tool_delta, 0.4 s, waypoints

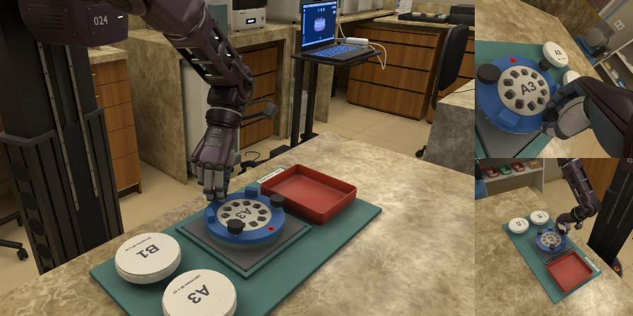R -30 361 580, 1 100 2, -33 2 -94, 21, tips 13 21 105, 20 54 105, 5 55 106, -8 34 55, -18 33 50. Base. Camera 427, 0 45 89, 100 0 0

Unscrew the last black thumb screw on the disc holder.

R500500500499500491480t506542477i498481491m499481489r500500497l501501497 B500500500
